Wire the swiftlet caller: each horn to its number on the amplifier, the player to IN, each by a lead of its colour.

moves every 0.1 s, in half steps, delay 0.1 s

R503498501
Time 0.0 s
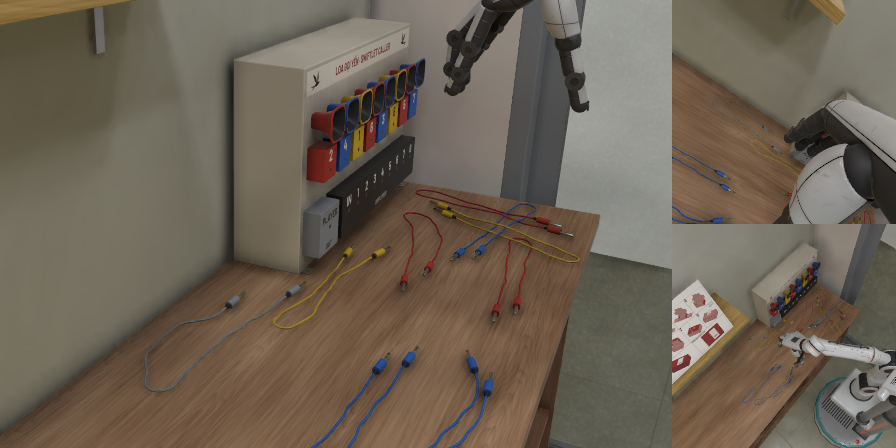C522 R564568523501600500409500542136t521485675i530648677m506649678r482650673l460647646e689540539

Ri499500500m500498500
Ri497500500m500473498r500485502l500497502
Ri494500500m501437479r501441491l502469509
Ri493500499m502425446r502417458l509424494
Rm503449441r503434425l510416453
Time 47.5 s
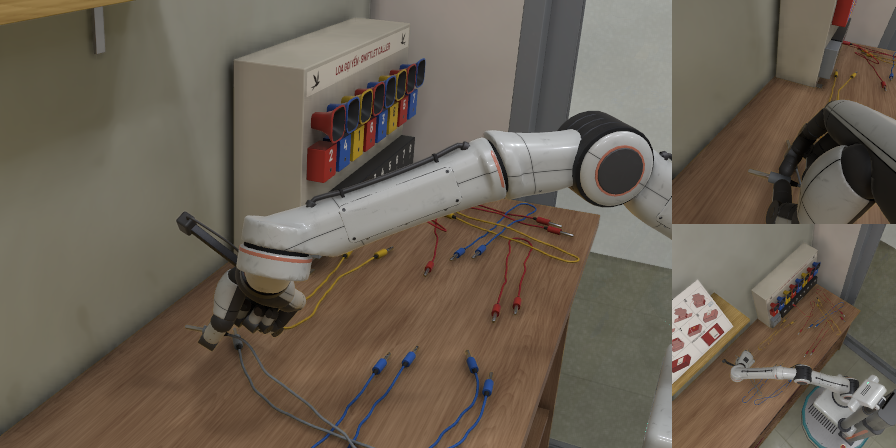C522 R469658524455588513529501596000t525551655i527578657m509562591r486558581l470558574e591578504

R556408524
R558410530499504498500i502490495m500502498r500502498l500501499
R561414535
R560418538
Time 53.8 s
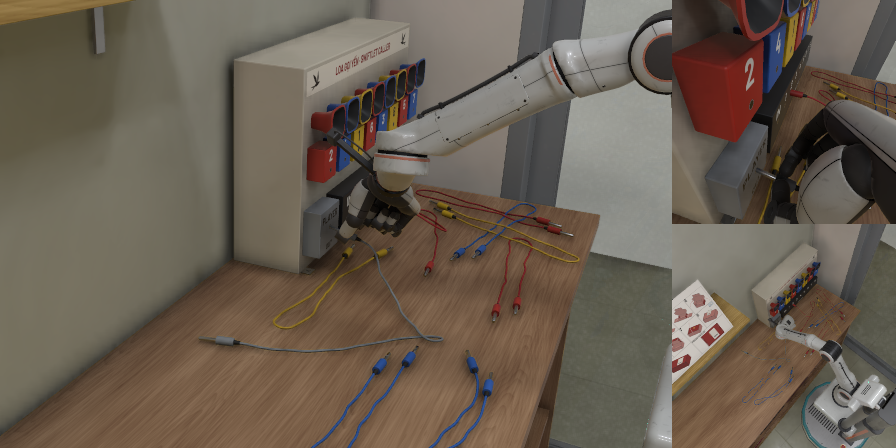C522 R514661614458589518539500592000t527551655i526579657m509564589r486561579l469560572e616555537

Rt500505498
hold
hold
Rt500507497i501494497m500500501r500500501
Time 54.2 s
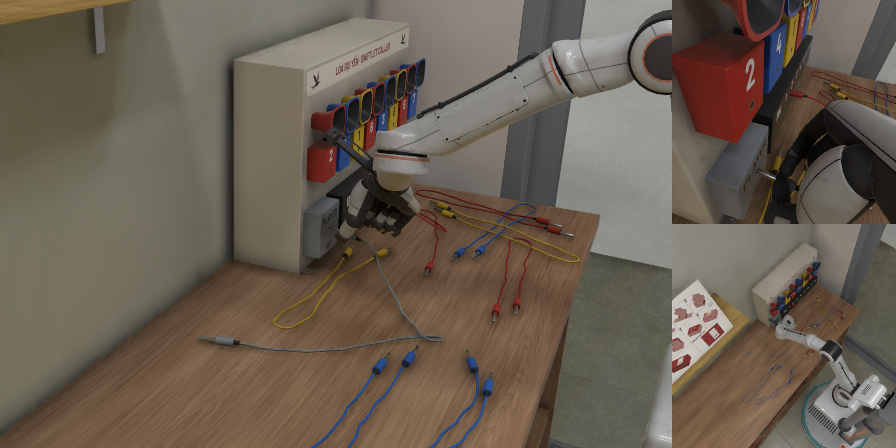C522 R514660614458589518539500592000t526551655i526579657m509564589r486561579l469560572e616555537

R498496501t500510495i502491495l501499501
R495494503t500511495i502490495
R493494503t500512494i502489494r500500499
R495494503t501512495l500500499
R493494503502500499500t503514493i503487493
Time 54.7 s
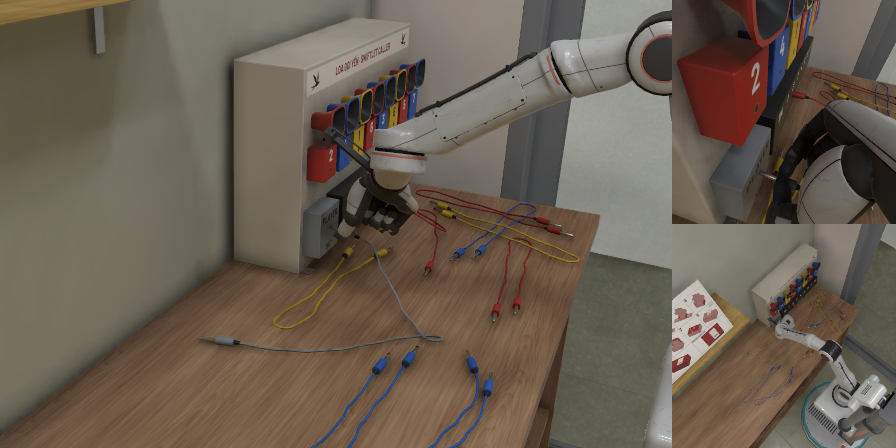C522 R513660615458589518539500592000t524551654i526579657m509564589r486561580l469559573e616556538

R491494504t503516492i503485491
R489496505t504519491i503483490
R491496504t504521489i504481489
R490498503t505523487i504479487m500500499
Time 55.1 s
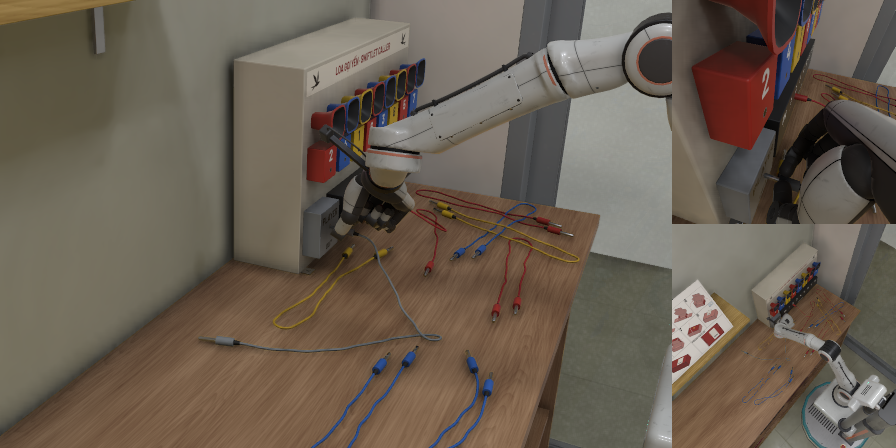C522 R511659616459589518540500592000t524551655i528578657m509564590r486561579l469559572e614557538

R488498503t506524487i504478486
hold
hold
R494496501
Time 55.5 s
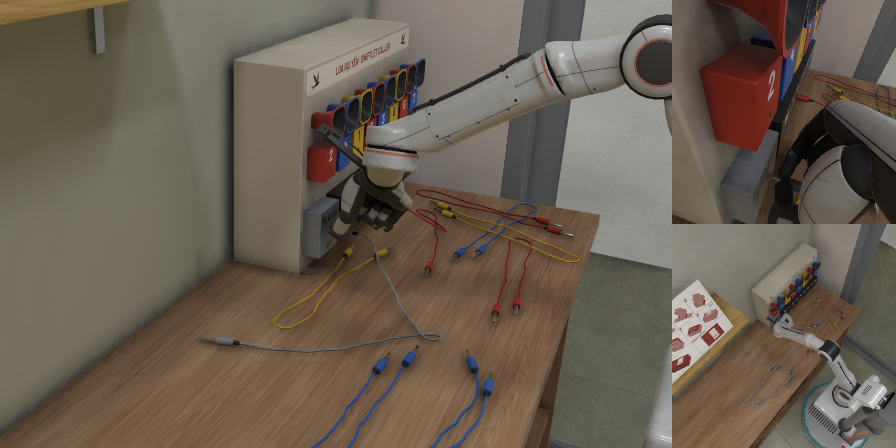C522 R511659616459589518540500592000t523552654i526578657m509564589r486561579l469559572e614557538

R493492499
R494492501
R495494503
R495496503
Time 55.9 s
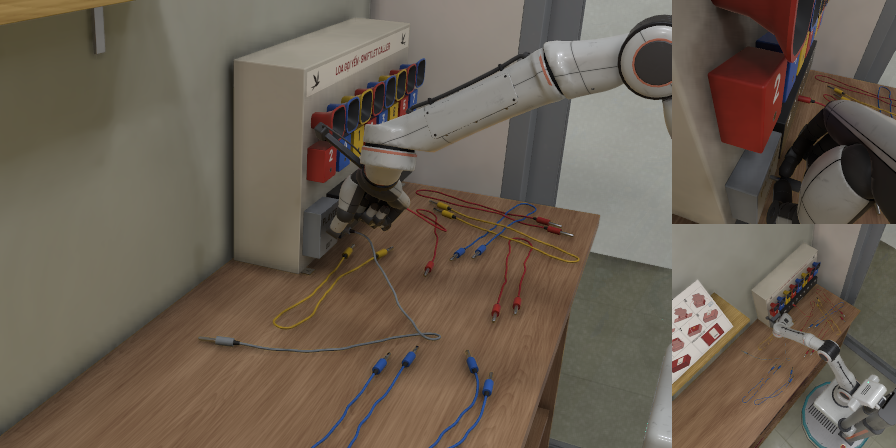C522 R510658616459589518540500592000t524552655i526578657m509564589r486561579l469559572e613557538

R493496503
hold
hold
hold
